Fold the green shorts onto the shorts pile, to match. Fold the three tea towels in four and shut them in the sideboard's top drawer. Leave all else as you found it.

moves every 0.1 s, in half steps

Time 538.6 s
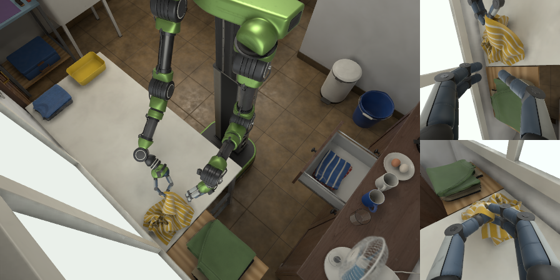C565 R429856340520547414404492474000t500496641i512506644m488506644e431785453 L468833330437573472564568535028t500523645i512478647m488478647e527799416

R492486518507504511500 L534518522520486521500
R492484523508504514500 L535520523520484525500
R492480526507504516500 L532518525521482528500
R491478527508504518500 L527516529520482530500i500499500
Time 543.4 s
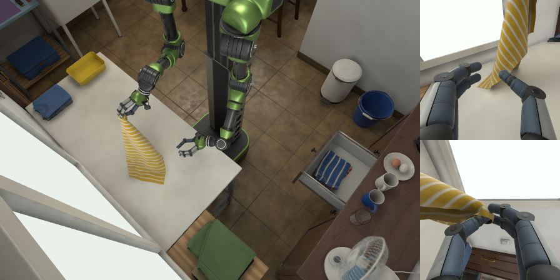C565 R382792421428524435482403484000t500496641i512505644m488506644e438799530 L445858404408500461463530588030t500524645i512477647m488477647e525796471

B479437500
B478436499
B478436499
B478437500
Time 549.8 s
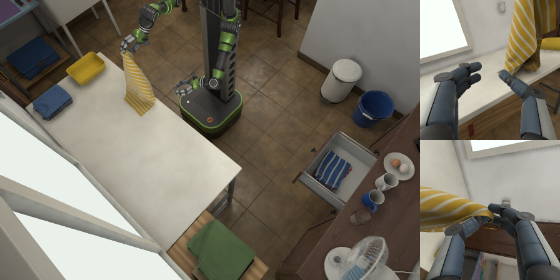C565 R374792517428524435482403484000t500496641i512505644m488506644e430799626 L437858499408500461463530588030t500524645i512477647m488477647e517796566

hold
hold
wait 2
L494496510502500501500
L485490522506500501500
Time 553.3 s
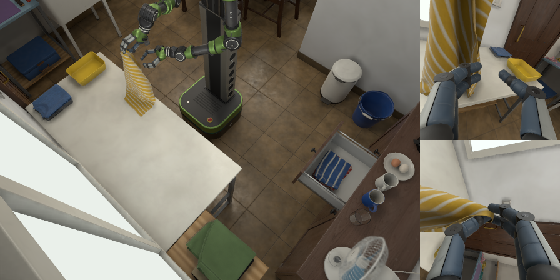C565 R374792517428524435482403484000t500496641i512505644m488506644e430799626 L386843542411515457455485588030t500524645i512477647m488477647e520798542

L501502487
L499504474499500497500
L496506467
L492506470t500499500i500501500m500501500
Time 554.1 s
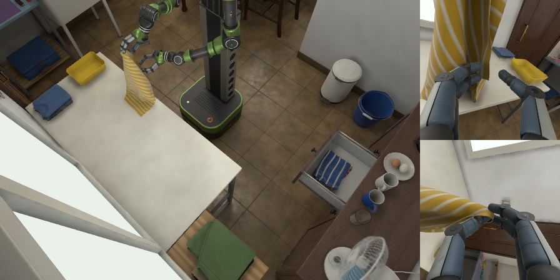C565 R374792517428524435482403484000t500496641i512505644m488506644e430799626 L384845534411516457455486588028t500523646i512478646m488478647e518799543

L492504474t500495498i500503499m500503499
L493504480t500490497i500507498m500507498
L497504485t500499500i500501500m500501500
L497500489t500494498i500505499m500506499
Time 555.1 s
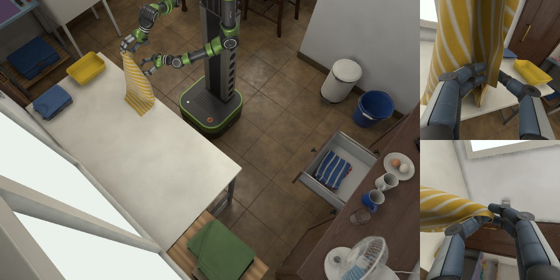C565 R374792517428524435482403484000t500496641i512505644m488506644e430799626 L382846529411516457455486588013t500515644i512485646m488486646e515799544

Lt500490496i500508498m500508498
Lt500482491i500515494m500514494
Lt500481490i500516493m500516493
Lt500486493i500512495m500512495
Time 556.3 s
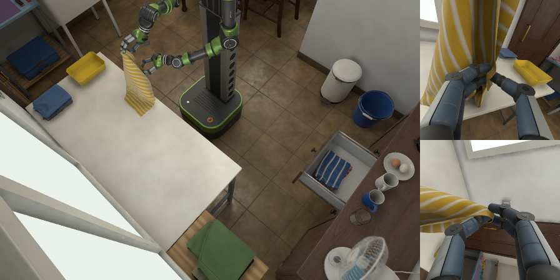C565 R374792517428524435482403484000t500496641i512505644m488506644e430799626 L382846529411516457455486588000t500503641i512494644m488494644e515799544

Lt500485492m500514494
Li500514494
hold
Lm500515493
Li500514493
Lt500484491
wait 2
L505498499498500499500
R503496502 L510498494494500499500
R502494504499498502500 L520494486489500496500
R502492504496496502500 L528490479483500493500
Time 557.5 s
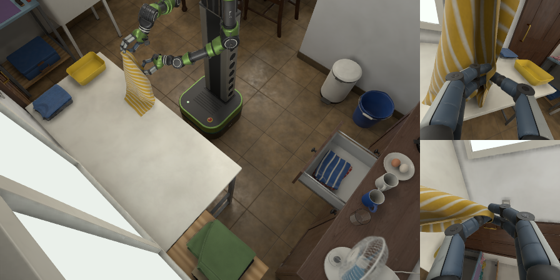C565 R374791517428524435483403484000t500496641i512505644m488506644e430799626 L383846528411516457455489589000t500503641i512494644m488494644e516799544

R502492504496494502500 L535488472478500490500
R502490504496494502500 L540484467474502490500
R501490505496494502500 L542482464470502488500
R501490505496494502500 L540478463471500486500
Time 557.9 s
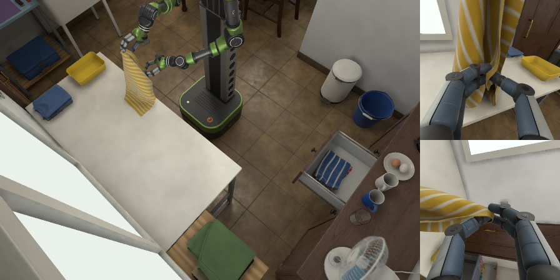C565 R374790517430521432484402485000t500496641i512505644m488506644e431799627 L389844522412515456456504590000t500503641i512494644m488494644e523798546

R501490505496494502500 L540476463471500486500
R502488504495492504500 L540474463470500488500i500514493
R501490505 L540474463470500488500
R501490505495494504500 L539472465470500488500
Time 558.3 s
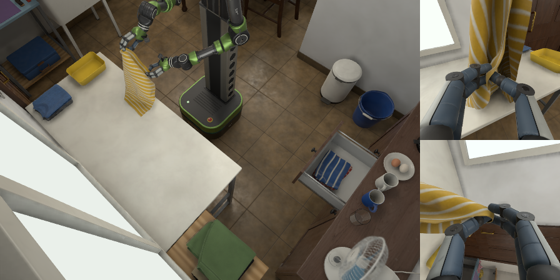C565 R374788518432519429487402487000t500496641i512505644m488506644e431798629 L395840516413514453457522587000t500503641i512495644m488494644e529797549

R501490505496494502500 L537470464470500488500
R502490504496492502500 L537468464471502486500
R502488504496492502500 L535466463471500486500
R502488504495494504500 L535464463471500486500
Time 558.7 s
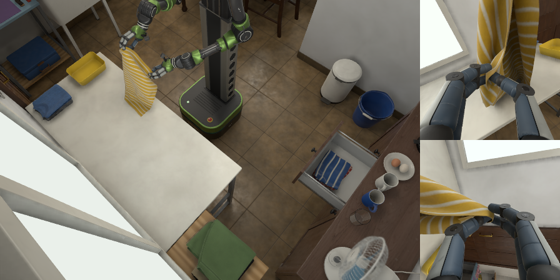C565 R374787518435516426488401489000t500496641i512505644m488506644e432798631 L401835510413514452460540583000t500503641i512495644m488494644e533795553

R501490505495494504500i500487494 L533462463470500488500
R501490505496494502500 L532458465470500488500
R500490504496494502500 L529456466470500488500
R500490504498494503500m500485493 L529454466470500488500
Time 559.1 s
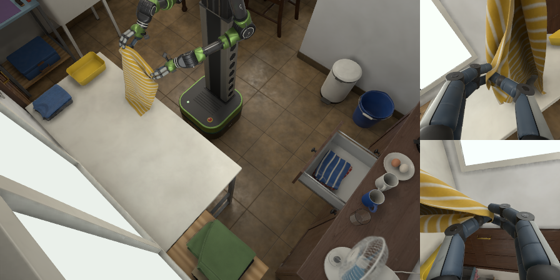C565 R374785518437513423490401491000t500496641i512505644m488506644e433798633 L407828503414512450464556575000t500503641i512495644m488494644e536794557

R501490503498494503500 L526454467470500488500i500514493
R502490504496494502500 L526452467471500486500
R502490504496494502500 L523448467471500486500
R501490505495494504500t500517491 L521446471470500488500
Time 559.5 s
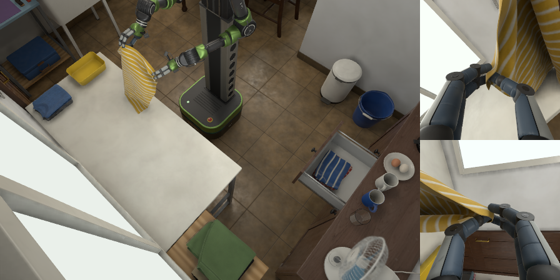C565 R374784519440511421492401492000t500496641i512505644m488505644e434798634 L411820498415510449470571564000t500503641i512495644m488494644e537793561

R501490505495492504500 L519446472470500488500
R500490504 L518446473470500488500
R500490504496494502500t500517490i500486493 L516444472471500486500
R501490503496494502500 L516442472471500486500
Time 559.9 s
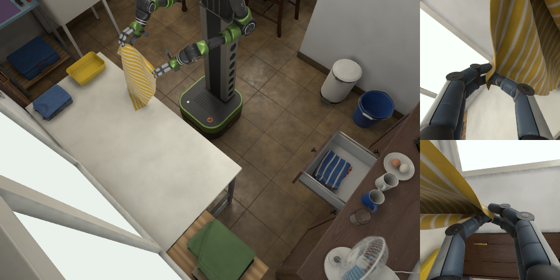C565 R374782519443508419494400494000t500496642i512505644m488506645e435797635 L414811493415508448476583551000t500503641i512495644m488494645e536793562

R502490504496492502500 L513440473470502488500
R502490504496492502500 L512438475470502488500
R501490505496494502500 L508438477470500488500
R500490504495494504500 L506436481470500488500
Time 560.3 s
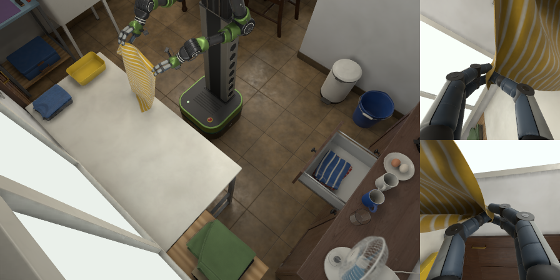C565 R375781520446506416496400496000t500496642i512505644m488506645e436797636 L416801488415505447483592536000t500503641i512495644m488494645e535793563

R500490504495494504500 L503436483470500488500
R501490503496494502500 L502436485470500488500
R502490504496494502500 L501436487471500486500
R502490504496494502500 L499436486471500486500
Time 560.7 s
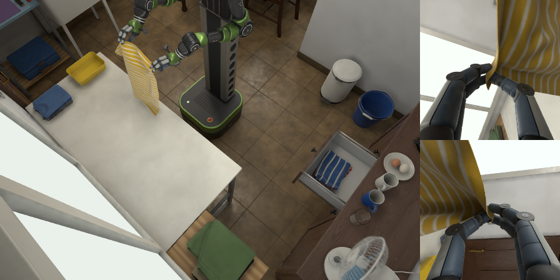C565 R375779520449503414498400498000t500496642i512505644m488506645e437797637 L416791485415503447491597520000t500503641i512496644m488494645e532794560

R501490505496494502500 L498436487472500489500
R500490504496494502500 L498442487474500490500
R501492503498494503500 L498448492477500492500
R501492503498496503500 L499458495483500493500
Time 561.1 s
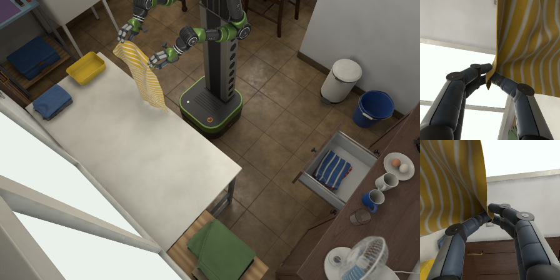C565 R375778520452501412499400500000t500496642i512505644m488506645e438797638 L416781483415501447498600505000t500503641i512496644m488494645e529796557

L499472497490500494500
hold
hold
hold
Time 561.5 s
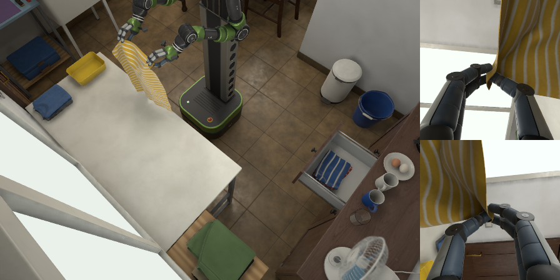C565 R374777520453500412500400500000t500496642i512505644m488506645e439797638 L415777483415501447500600501000t500503641i512496644m488494645e527796556

hold
hold
hold
R503500502
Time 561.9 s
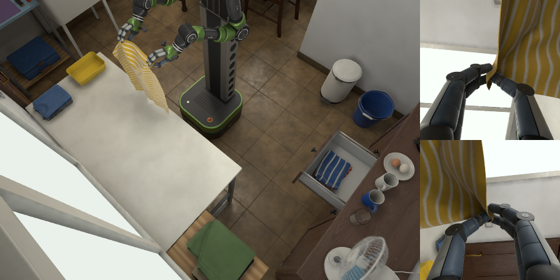C565 R375777520453500412500400500000t500496642i512505644m488506645e439797638 L415777483415501447500600501000t500503641i512496644m488494645e527796556

hold
hold
hold
hold
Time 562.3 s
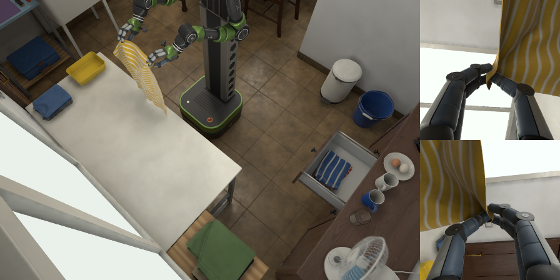C565 R375777520453500412500400500000t500496642i512505644m488506645e439796638 L415777483415501447500600501000t500503641i512496644m488494645e527796556

hold
hold
hold
hold
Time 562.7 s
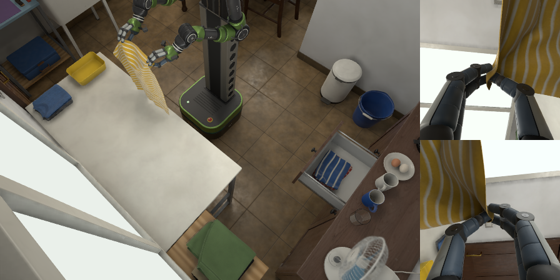C565 R375777520453500412500400500000t500496642i512505644m488506645e439796638 L415777483415501447500600501000t500503641i512496644m488494645e527796556

hold
hold
hold
hold
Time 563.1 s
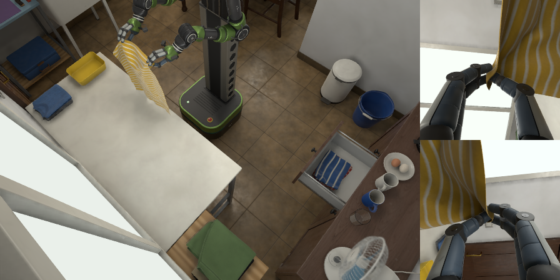C565 R375777520453500412500400500000t500496642i512505644m488506645e439796638 L415777483415501447500600501000t500503641i512496644m488494645e527796556

hold
hold
hold
hold
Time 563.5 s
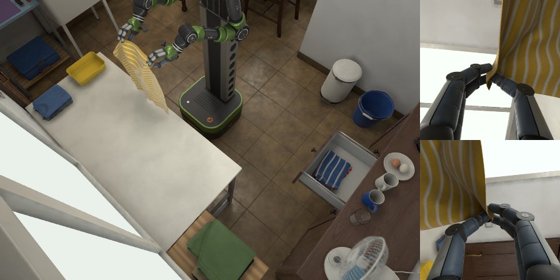C565 R375777520453500412500400500000t500496642i512505644m488506645e439796638 L415777483415501447500600501000t500503641i512496644m488494645e527796556

hold
hold
hold
hold
B496500500
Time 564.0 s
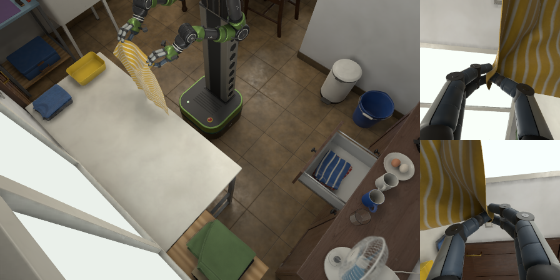C565 R375777520453500412500400500000t500496642i512505644m488506645e439796638 L415777483415501447500600501000t500503641i512496644m488494645e527796556

B485500501
B469499502
B457499502
B452498502
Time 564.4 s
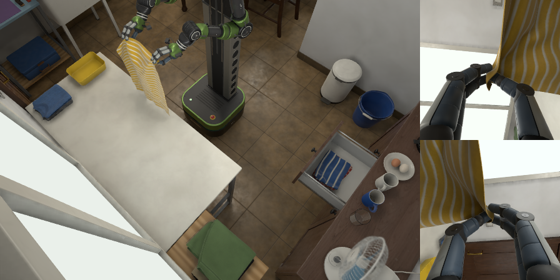C565 R381778527453500412500400500000t500496642i512505644m488506645e447796647 L422778489416501447501600501000t500503641i512496644m488494645e536796565

L511492513497500501500 B457499502
B470499502
B487500501
hold
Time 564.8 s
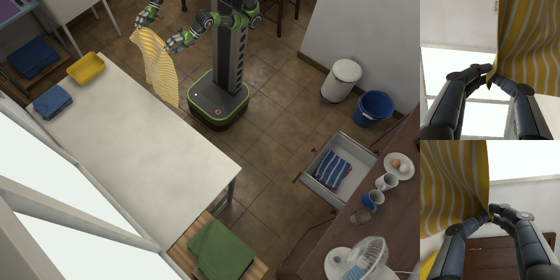C565 R395776541453499411501400501000t500496642i512505644m488506645e455796656 L436776504416499446500600499000t500503641i512496644m488494645e544796575

L481512477
hold
hold
hold
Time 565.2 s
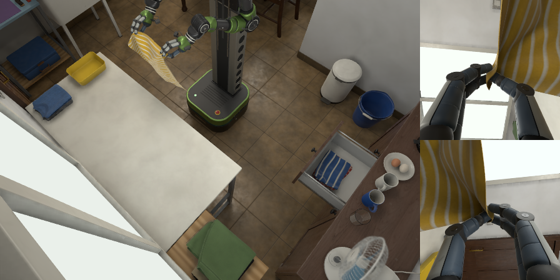C565 R390778536453500411500400500000t500496642i512505644m488506645e454796656 L431778498416501446501600501000t500503641i512496644m488494645e544796574

hold
hold
hold
hold
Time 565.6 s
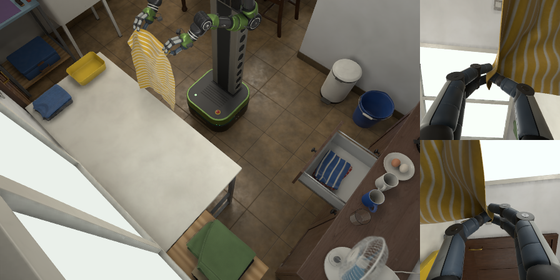C565 R393777539453499411500400500000t500496642i512505644m488506645e455796656 L434777501416500446500600500000t500503641i512496644m488494645e544796575

hold
hold
hold
hold
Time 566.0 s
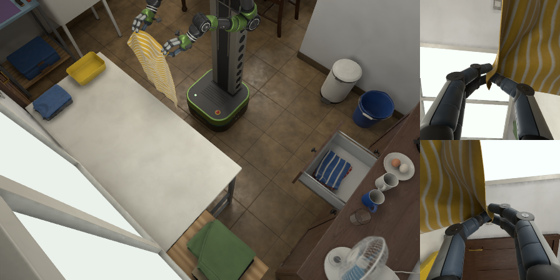C565 R392777537453500411500400500000t500496642i512505644m488506645e455796656 L432777500416500446500600500000t500503641i512496644m488494645e544796574

hold
hold
R500510500504500498500 L500510500502500497500
R503522502507500495500 L503522499504500493500
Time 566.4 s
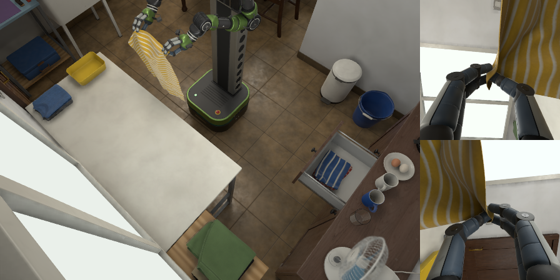C565 R392777538453500411500400500000t500496642i512505644m488506645e455796656 L433778500416501446501600500000t500503641i512496644m488494645e544796574

R507540504513500494500 L506540501508500486500
R510552503519500490500 L510552503510500483500
R510566503523500488500 L510564503515500478500
R510572503526500487500 L510572503516502477500
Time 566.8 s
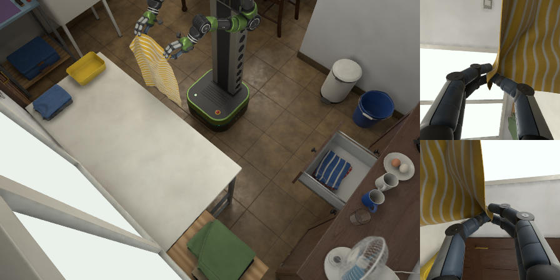C565 R393786538454511412495401490000t500496642i512505644m488506645e454797656 L434786500416511446510599506000t500503641i512496644m488494645e544796574

R508578502527500485500 L507578500517502475500
R506580501528500484500 L505580499516502472500
R504580500528500484500 L505580499516500472500
R504580500530502485500 L503580499516500472500
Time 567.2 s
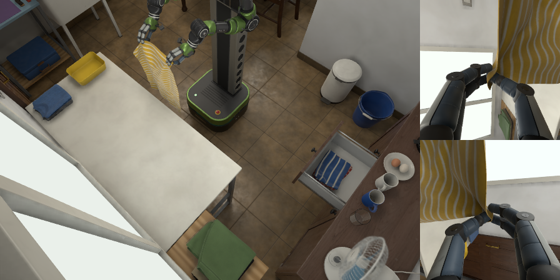C565 R394800538455529415486404475000t500496642i512505644m488506645e453797653 L435800500419529449524596515000t500502641i512496644m488494645e541797573

R503580499529502486500 L502580501518500473500m500516492
R503580499527500485500 L502578501517500475500
R500580500524500486500 L500578500516500477500
R499578497524500486500 L499580497514500476500
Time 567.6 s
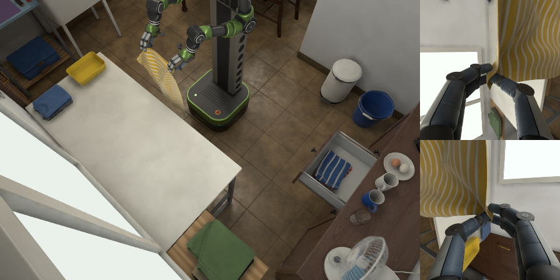C565 R394814538458545421479411460000t500496641i512505644m488506645e451798649 L435814500424545453538589524000t500502641i512495644m488494645e538798570

R498580496523500488500 L496580495514500476500
R497578494523500488500 L496580495514500476500
R494580494523500488500 L494580494513500477500
R493580492524500486500 L493580492513500477500
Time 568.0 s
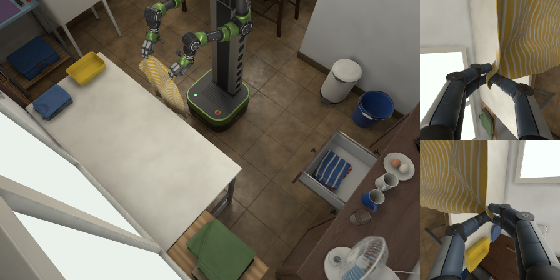C565 R393828537461558428473418449000t500496641i512505644m488506645e448799644 L434828499431558457549581531000t500502641i512495644m488494645e533799567

R492580491524500486500 L492580491515500478500
R490578490523500488500 L490578490515500478500
R490574490522500490500 L490574490515500478500
R490568490520500489500 L490566490511500481500
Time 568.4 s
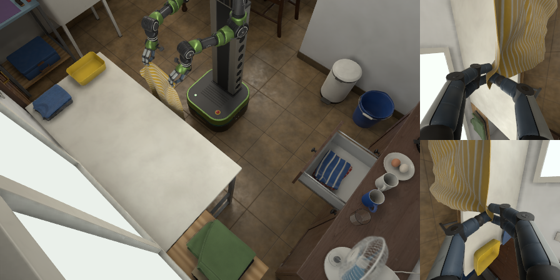C565 R392841535466570437467428439000t500496641i512505644m488506645e444799636 L432841497439570462559572537000t500502641i512495644m488494645e526799562

R493554492517500491500 L491554492509500484500
R494540494513500494500 L493542496507500488500
R497524498 L497524498
R500510500504500498500
